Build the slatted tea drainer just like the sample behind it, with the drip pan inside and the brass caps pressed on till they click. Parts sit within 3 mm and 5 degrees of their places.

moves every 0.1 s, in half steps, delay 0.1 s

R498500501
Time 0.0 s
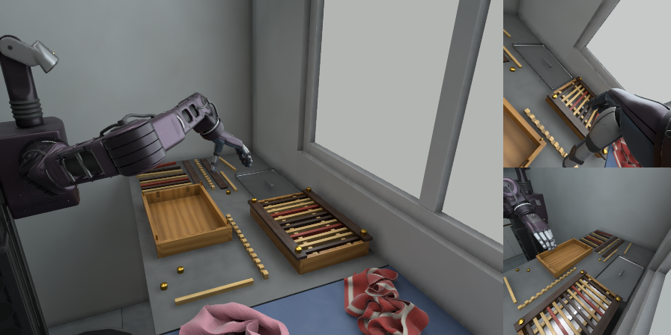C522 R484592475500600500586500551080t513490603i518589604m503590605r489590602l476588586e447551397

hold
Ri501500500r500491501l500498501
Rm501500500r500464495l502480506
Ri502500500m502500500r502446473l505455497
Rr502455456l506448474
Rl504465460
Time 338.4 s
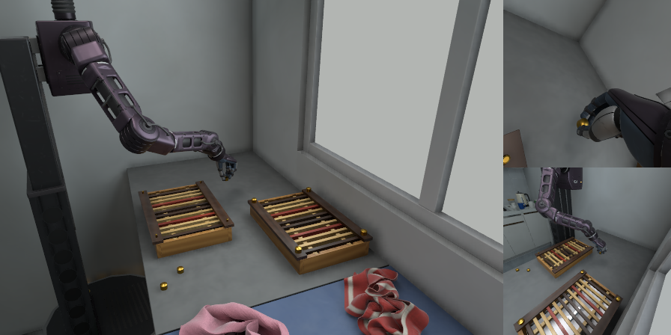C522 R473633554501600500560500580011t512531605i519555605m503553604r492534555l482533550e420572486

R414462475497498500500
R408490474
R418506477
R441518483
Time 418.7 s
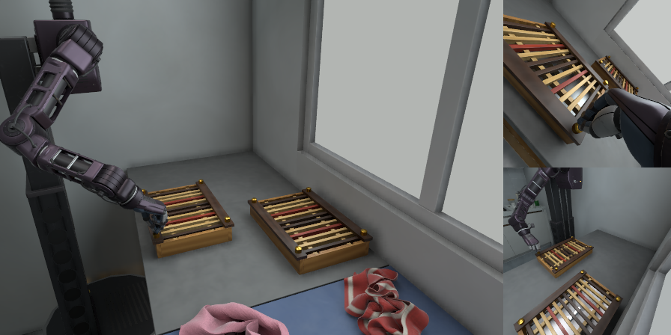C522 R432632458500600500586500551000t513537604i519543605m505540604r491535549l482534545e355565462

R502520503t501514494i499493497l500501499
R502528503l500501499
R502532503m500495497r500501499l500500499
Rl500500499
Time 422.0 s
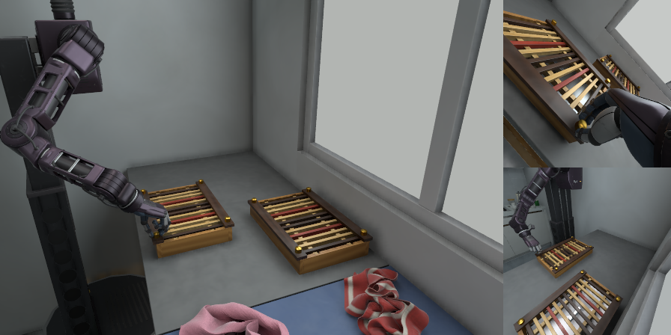C522 R432635458500600500586500551013t513526605i520552605m505552606r492534555l482533550e355566463

Rr500500498
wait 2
R500496503
R500494503
R500490503
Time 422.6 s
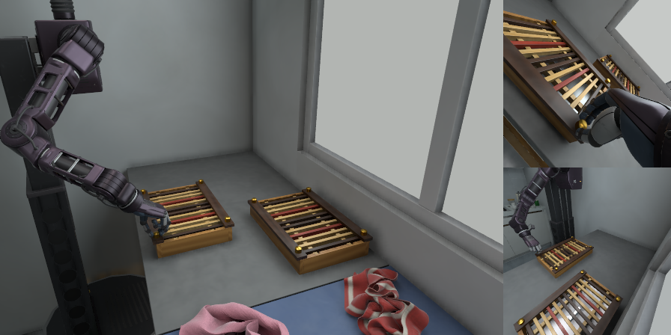C522 R432635458500600500586500551013t512527604i520552605m505552606r492534553l482533548e355566463

R501486502
R500488503t500503500m500498499
hold
hold
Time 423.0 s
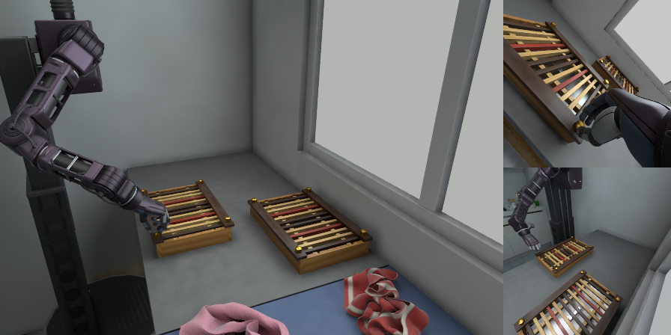C522 R432633458500600500586500551008t513530604i520551605m505551605r492534553l482533548e354565463

Rt500502501i500497501m500496501r500500503l501500502
Rt500503501
Rt500503500i500496500m500496500
R501500502t500505500i500493500m500501500l500500501
R501496502t500495500i500502500m500506499
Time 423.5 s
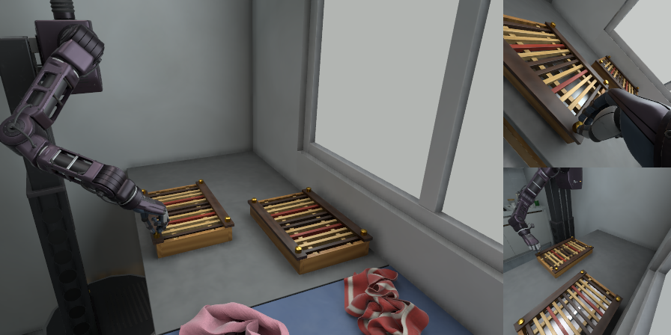C522 R432633458500600500586500551003t513532605i520548606m505548606r492534555l482533550e354565463

R500480503t500480500i500518500m500518499e496498498
R500458503t500468499i501528500m500527499
R496434508t500474499i500522500m500522500
R490416514t500485499i500515499e474468487
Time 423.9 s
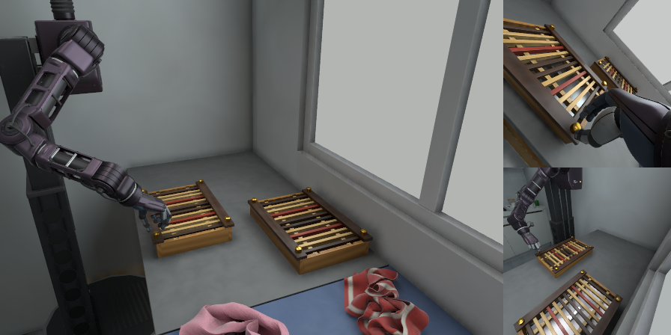C522 R432629458500600500586500551031t513518605i520560606m505563605r492534556l482533550e353564462

R481412525e464488508
R473414534e459506529
R464422540e455504530
R463430541
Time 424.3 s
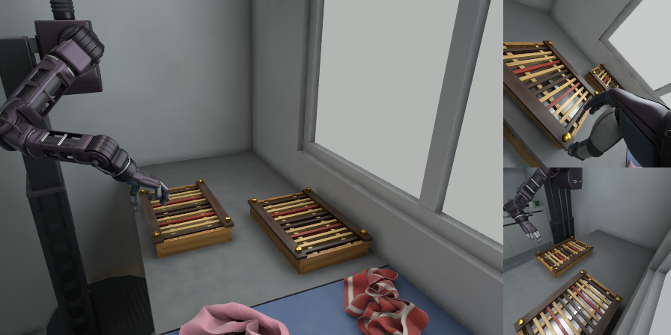C522 R428612462500600500586500551059t513503604i520575606m505576605r492534556l482533550e346561463

R467446536
R477462526
R490480517
hold
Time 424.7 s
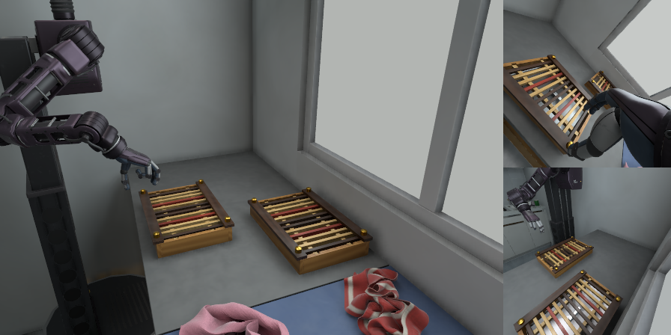C522 R422601468500600499586500551060t513503604i520575605m505576605r492534556l482533550e338558466

hold
hold
hold
hold
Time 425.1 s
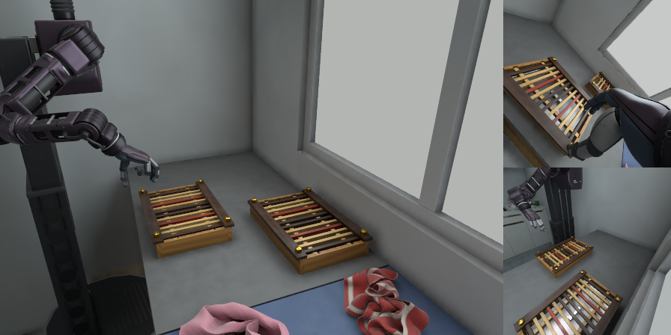C522 R422600469500600500586500551060t513503604i520575605m505576605r492534556l482533550e338558466

hold
hold
hold
hold
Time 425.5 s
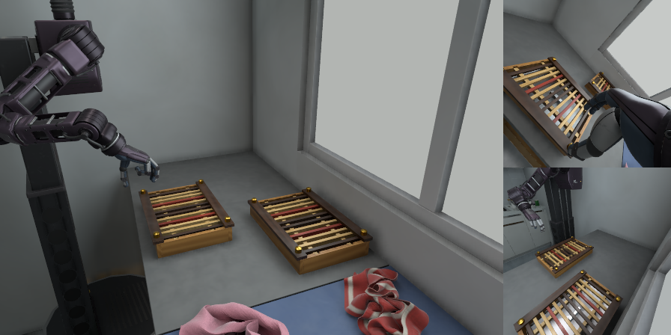C522 R421600469500600500586500551060t513503604i520575605m505576605r492534556l482533550e338558466

done
